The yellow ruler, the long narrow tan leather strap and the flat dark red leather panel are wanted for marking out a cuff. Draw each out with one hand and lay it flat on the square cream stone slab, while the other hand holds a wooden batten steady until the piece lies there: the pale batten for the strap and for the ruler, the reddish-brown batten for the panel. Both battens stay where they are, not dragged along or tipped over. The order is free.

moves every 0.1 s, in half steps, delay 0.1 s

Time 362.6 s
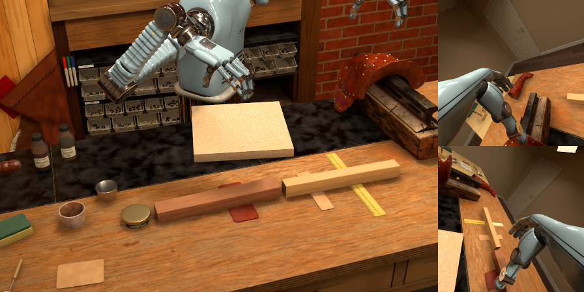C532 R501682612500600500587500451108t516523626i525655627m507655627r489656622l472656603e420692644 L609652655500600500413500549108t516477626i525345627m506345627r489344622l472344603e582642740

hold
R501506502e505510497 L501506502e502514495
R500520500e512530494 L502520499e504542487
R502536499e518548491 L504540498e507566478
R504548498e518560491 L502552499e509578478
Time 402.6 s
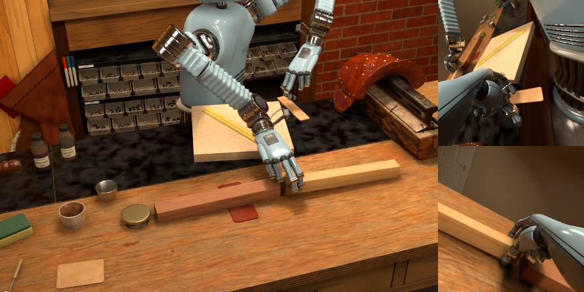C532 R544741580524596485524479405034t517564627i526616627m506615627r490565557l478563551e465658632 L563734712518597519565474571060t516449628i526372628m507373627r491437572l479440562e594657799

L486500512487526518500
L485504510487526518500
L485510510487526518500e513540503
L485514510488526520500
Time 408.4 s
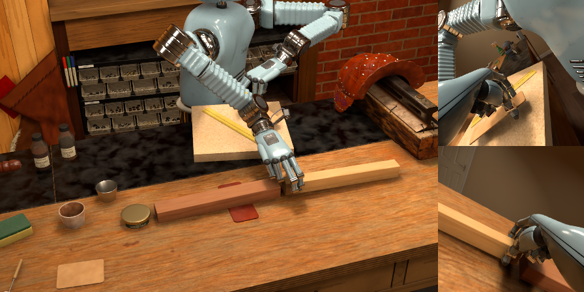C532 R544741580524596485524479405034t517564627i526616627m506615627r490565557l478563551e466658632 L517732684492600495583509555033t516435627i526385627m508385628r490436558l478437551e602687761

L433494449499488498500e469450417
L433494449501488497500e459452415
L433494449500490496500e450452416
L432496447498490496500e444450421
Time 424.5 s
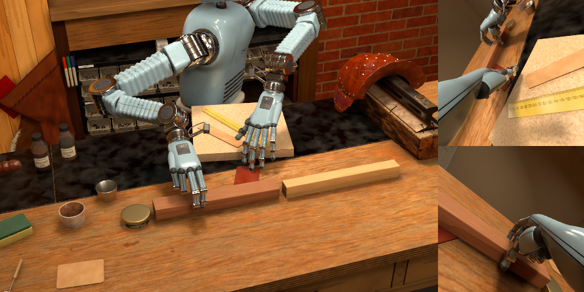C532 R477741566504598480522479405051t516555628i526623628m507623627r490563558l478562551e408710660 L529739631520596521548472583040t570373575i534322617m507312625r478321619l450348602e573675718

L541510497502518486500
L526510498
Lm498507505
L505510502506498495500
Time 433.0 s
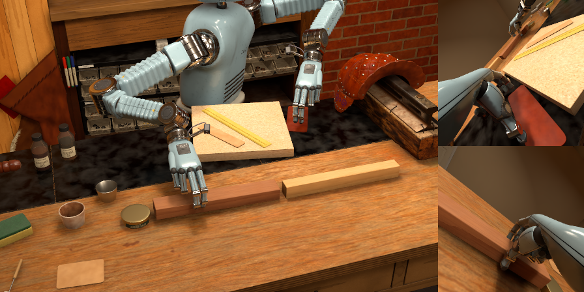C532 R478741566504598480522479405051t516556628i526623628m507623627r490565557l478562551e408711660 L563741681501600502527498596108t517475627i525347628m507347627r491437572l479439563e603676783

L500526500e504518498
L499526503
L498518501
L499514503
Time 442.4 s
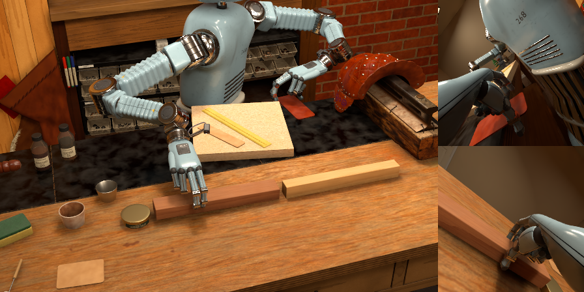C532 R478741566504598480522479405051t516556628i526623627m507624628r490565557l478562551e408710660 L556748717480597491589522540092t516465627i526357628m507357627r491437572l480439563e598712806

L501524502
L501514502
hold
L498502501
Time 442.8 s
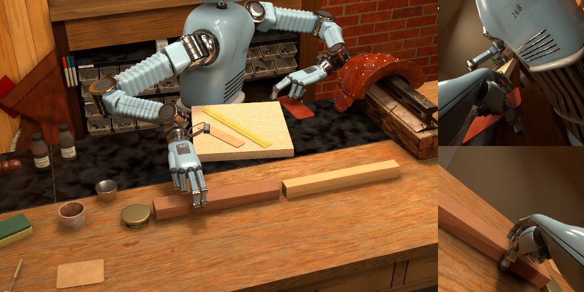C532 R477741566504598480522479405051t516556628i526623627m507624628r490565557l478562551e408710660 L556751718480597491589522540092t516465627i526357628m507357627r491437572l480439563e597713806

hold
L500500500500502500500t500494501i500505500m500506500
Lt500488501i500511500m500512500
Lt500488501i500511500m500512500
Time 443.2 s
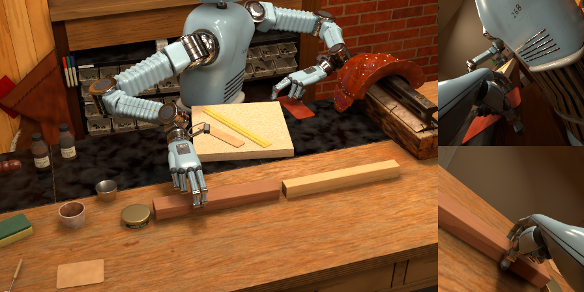C532 R478741566504598480522479405051t516556628i526623627m507624628r490565557l478562551e408710660 L556751717480597491589522539082t516460627i525362628m507362627r491437572l480439563e597714806

Lt500489500i500511499m500511500
Lt500500501i500499500m500501500r500500499l500500499
Lt500498501i500501501m500503501r500500496l500500497
Lt500495501i499504501m500504500l501500496
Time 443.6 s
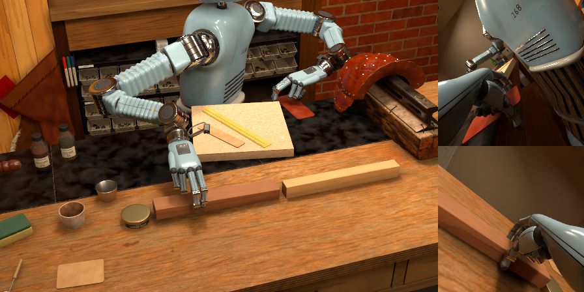C532 R478741566504598480522479405051t516556628i526623627m507624628r490565557l478562551e408710660 L556751717480598491589522539075t516456628i526365627m507365627r491437571l479439562e597714806

Lr500500496
Lt500494500i500505500m500506499r499500496l501500497
Lt500494500i500506501r499500496l501500497
Lt500494500m500506500r499500496l501500497
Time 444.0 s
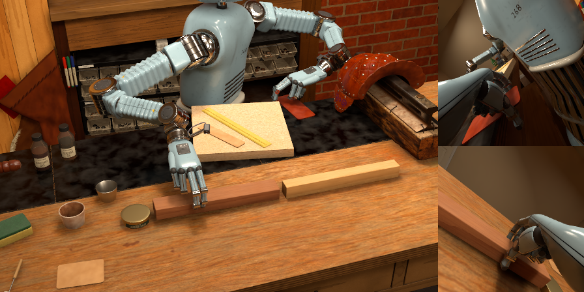C532 R478741566504598480522479405051t516556628i526623627m507624628r490565557l478562551e408710660 L556751717480598491589522539071t516454628i526366628m507367627r491438566l479439557e597714806

L499494503r500500496l500500497
L498474501r500500496l500500497
L496450497
L487432489500498500500r499500497l500499497e511464495
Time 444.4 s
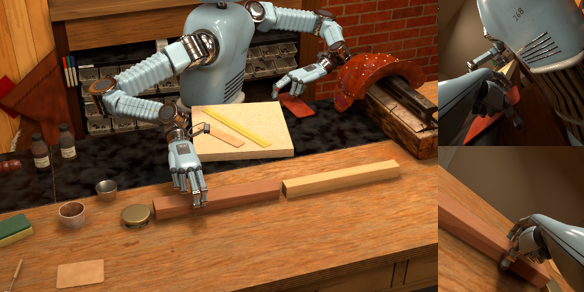C532 R478741566504598480522479405051t516556628i526623627m507624628r490565557l478562551e408710660 L556746717480598491589522539071t516454628i526366628m507367627r491438562l479439554e598711805

L477428481500496500500r499499497l500499497
L461442468500494500500
L446462456500492500500
L439482448500492500500r500498499
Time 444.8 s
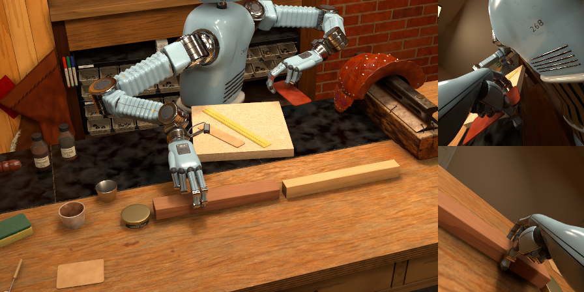C532 R478741566504598480522479405051t516556628i526623627m507624628r490565557l478562551e408710660 L548733710481598491588521543071t516454628i526366628m507367627r490438559l478437551e601706799

L436494445500492500500e513494442
L434498446501492497500e512484435
L432496447501494493500e511476425
L430492446503496487500e508460410
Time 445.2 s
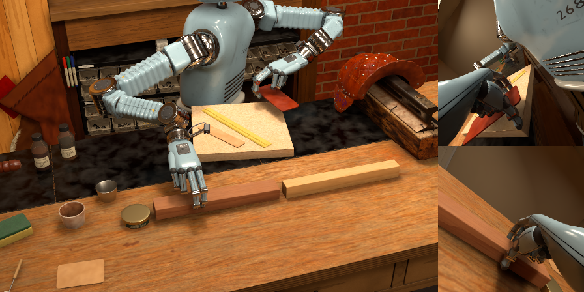C532 R477741566504598480522479405051t516556628i526623627m507624628r490565557l478562551e408710660 L534732698484598492586517548071t516454628i526366628m507367627r490436558l478437551e604702784

L432492447505496484500
L435504452501496479500
L442520462494496479500
L465526480494498488500
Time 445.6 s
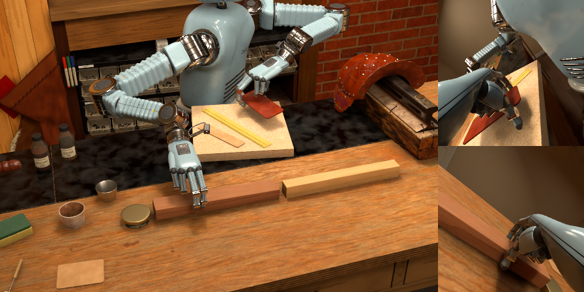C532 R477741566504598480522479405051t516556628i526623627m507624628r490565557l478562551e408710660 L521734688499600494586504550071t516454628i526366628m507367627r490436558l478437551e603691764

L490522494495500496500
L503518501497500499500
L501514502
R498498501
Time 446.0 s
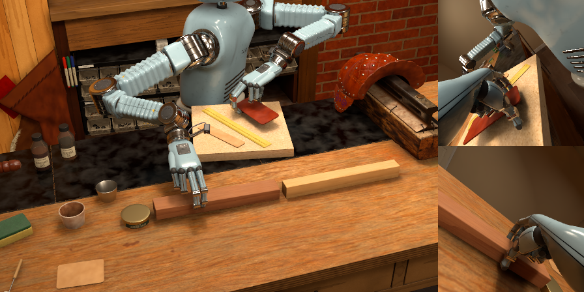C532 R478741566504598480522479405051t516556628i526623627m507624628r490565557l478562551e408710660 L519738687501600493586503550071t516454628i526366628m507367627r490436558l478437551e602692762

hold
Rt502505500 L501500502
hold
hold
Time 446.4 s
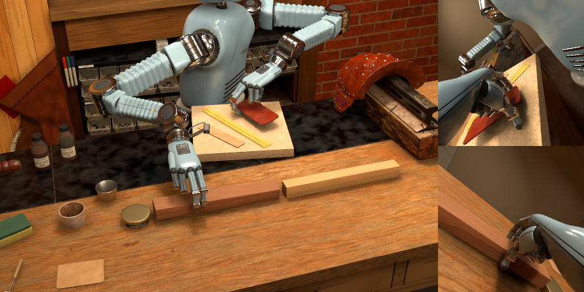C532 R477741566504598480523479405051t517555628i526623627m507624628r490565557l478562551e408710660 L519738687501600493586503550071t516454628i526366628m507367627r490436558l478437551e602692762

L502500499509500504500
R501498502 L503500496518500509500
L502500495519500511500
L501502497515500508500t500496500i500504500m500504500
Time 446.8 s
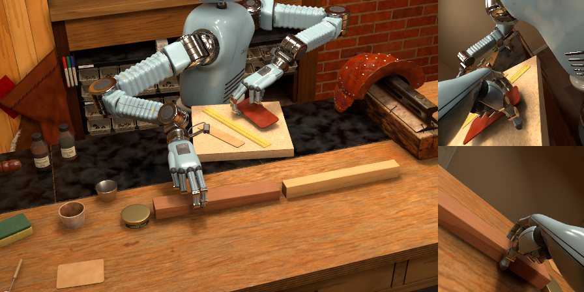C532 R477741566504598480522479405051t517555628i526623627m507623628r490565557l478562551e408710660 L520738686496600503586502550071t516454628i526366628m507367627r490436558l478437551e602694760

L500500500509500504500t500498500i500501500m500502500e497498490
Lt500501500i500499500m500499500
Lt500503500i500497500m500497500
Lt500504500i500496500m500496500
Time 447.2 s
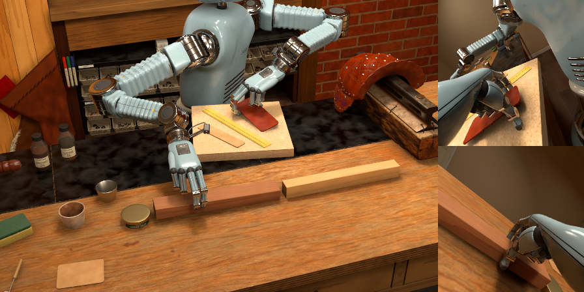C532 R477741566504598480522479405051t517555628i526623627m507623628r490565557l478562551e408711660 L519738686494600507586502550075t516456628i526364628m507365627r490436558l478437551e602694758

Rt499505500
Lt500503500i500499500m500497500
hold
hold
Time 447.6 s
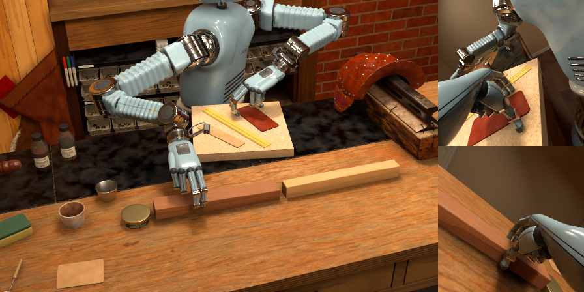C532 R477741566504598480522479405051t517555628i526623627m507623628r490565557l478562551e408711660 L519738686494600507586502550082t516460628i526362628m507361627r490436558l478437551e602694758

Lr501500500l499500500
hold
Lt501500500
hold
L501496502
R500500500 L501476502r499500500l501500500
R500502500 L501450502r499500502l501500501
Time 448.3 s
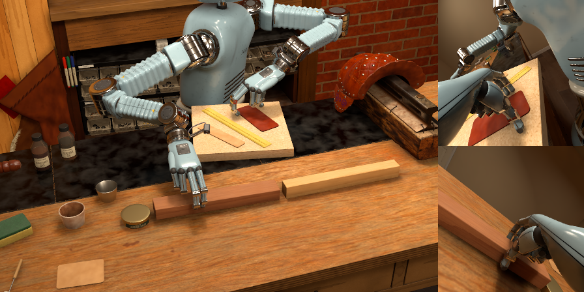C532 R477741566504598480522479405051t516555628i526623627m507623628r490565557l478562551e408711660 L520736686494600507586502550082t516460628i526362628m507361627r491436558l477438551e602693759

R499502503 L504430503t500501500i500499500r499503505l502501505
R499502503 L508420503t500501499r500501508l502502507
R501504502 L513418504r500500506l501501504e499456507
R500504500 L516420505r500500504l502502505e497456508
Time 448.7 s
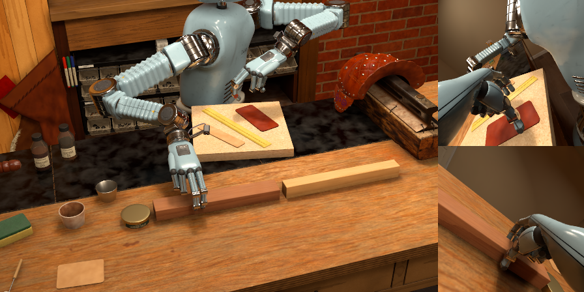C532 R477742566504598480522479405051t516555628i526623627m507623628r490565557l478562551e408711660 L521720687494600506586502550084t516461627i526361628m507361627r491438565l479439557e602684760

L516432505r500500503l501501504e497464508
R499500503 L514450506
L509474504r500500503l501500502
L503492501r500500503l501499502
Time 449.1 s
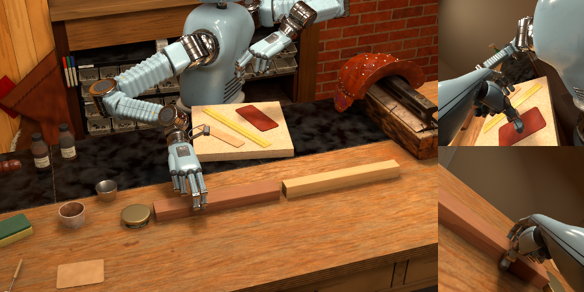C532 R477743566504598480522479405051t516555628i526623627m507623628r490565557l478562551e408712660 L524709688494600507586502550083t516460627i526361628m507361627r491438569l479440561e601679762

L500498500
Lr499499502l500499501
R500500500t500504500i500496500m499496500
Rt500501500i500499500m500499500
Rt500499500i500501500m500501500
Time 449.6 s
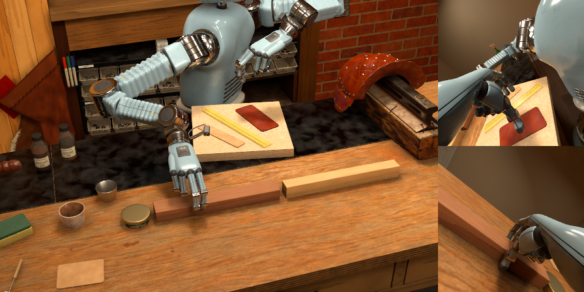C532 R477743566504598480522479405052t516555628i526623627m506623628r490565557l478562551e408712660 L524708688494600507586502550083t516460627i526361628m507361627r490437572l479439563e601679761

Rt500497500i500503500m500503500
Rt500495500i500505500m500505500
Rt500489500i500512500m500511500r500499506l501498504
Rt500489500i499509500m500509500r500499505l502497505
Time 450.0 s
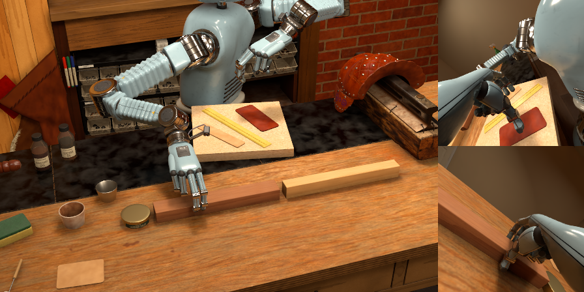C532 R477743566504598480522479405063t516550628i526629628m507629628r490565558l478562552e408712660 L524708688494600507586502550083t516460627i526361628m507361627r490437572l479439563e601679761

Rt500494499m500505499r500498509l501499507
Rr500500505l501500504
Rt500501500i500499500r500501505l501500503
Rr500500503l501500502
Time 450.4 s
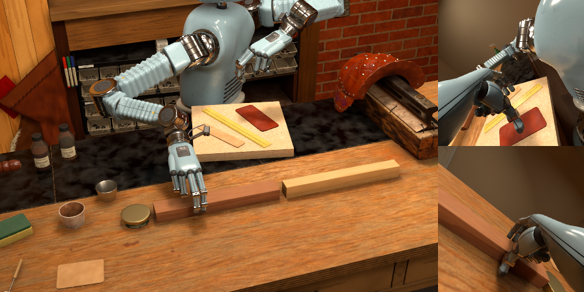C532 R477743566504598480522479405074t516544628i525635628m507634627r491563566l479560558e408712660 L524708688494600507586502550083t516460627i526361628m507361627r490437572l479439563e601679761

Rr500500503l501500502
Rr500500503l501500502
R501494502l501500502
R501474502r500500502l501501502
R500452504
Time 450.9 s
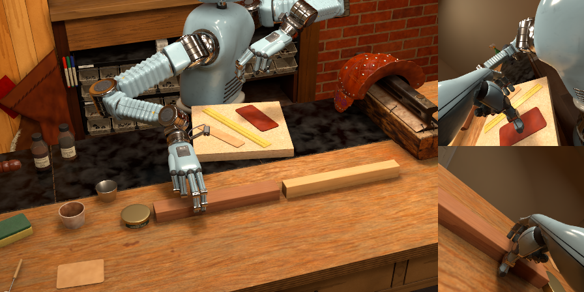C532 R477742566504598480522479405074t516544628i525634628m507634627r491564570l480560562e408711660 L524708688494600507586502550083t516460627i526361628m507361627r490437572l479439563e601679761

R498432510
R495422516
R494420523e496488502
R491426531e495500507
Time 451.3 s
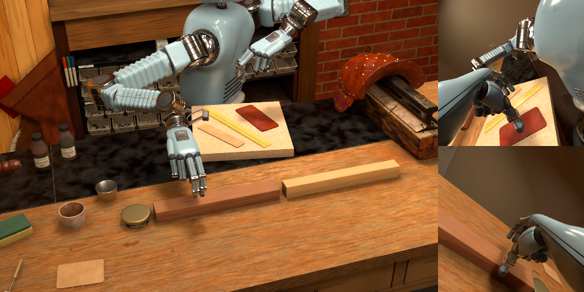C532 R477727569504598480522479405074t516544628i525634628m507634627r491564571l480561563e407706660 L524708688494600507586502550083t516460627i526361628m507361627r490437572l479439563e601679761

R489442535
R491460534
R495480521
hold
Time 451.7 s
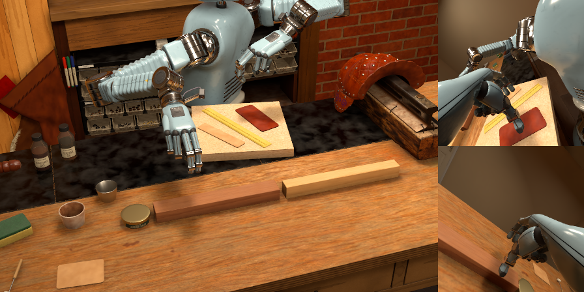C532 R475716575505598480523479405074t516544628i525634628m507634627r491564571l480561563e405705662 L524708688494600507586502550083t516460627i526361628m507361627r490437572l479439563e601678762

hold
hold
hold
hold
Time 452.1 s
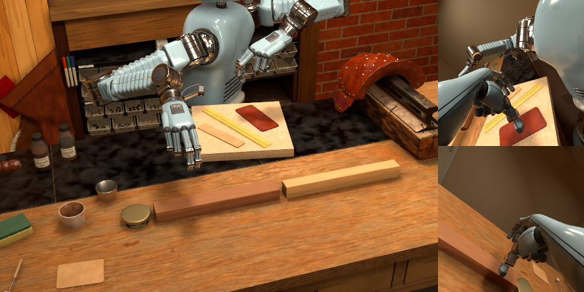C532 R475715576505598480523479405074t516544628i525634628m507634627r491564571l480561563e405705662 L524708688494600507586502550083t516460627i526361628m507361627r490437572l479439563e601678762

hold
hold
hold
hold
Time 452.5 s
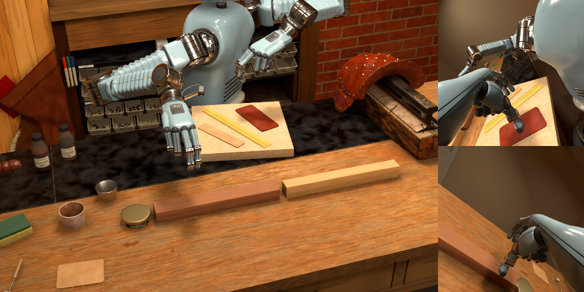C532 R475715576505598480523479405074t516544628i525634628m507634627r491564571l480561563e405705662 L524708688494600507586502550083t516460627i526361628m507361627r490437572l479439563e601678762

hold
hold
hold
hold
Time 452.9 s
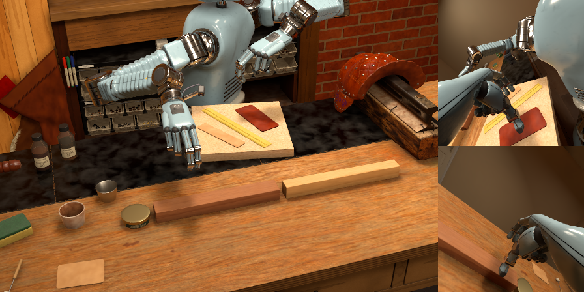C532 R475715576505598480523479405074t516544628i526634628m507634627r491564571l480561563e405705662 L524708688494600507586502550083t516460627i526361628m507361627r490437572l479439563e601678762

done
